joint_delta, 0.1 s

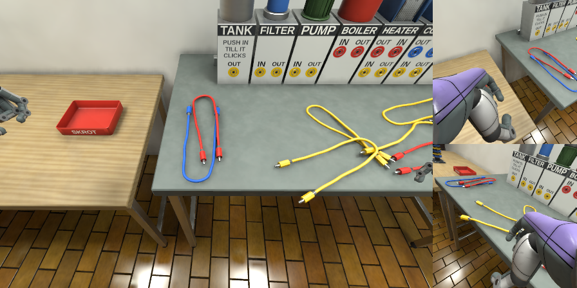R joints 51 104 -65 93 155 -48 -67, 323 -462 103, -15 29 -95, 88 47 0, 44, tips 15 6 120, 15 87 121, 6 44 74, -10 41 66. L joints 30 73 6 92 100 -82 3, 422 406 191, -26 -42 -87, -96 18 20, 16, tips 17 -25 107, 17 -68 108, 7 -44 75, -10 -40 66. Torso joints 469. Base. Head 0 52. Camera 143 0 500, 62 0 -79, 0 -100 0

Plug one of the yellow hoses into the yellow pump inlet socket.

R482481559540443525595490t501509490i501491488m500500500r500500500 L501500499499500500500499t500501500i500500500m500500500r500500500 B500500500 E501500
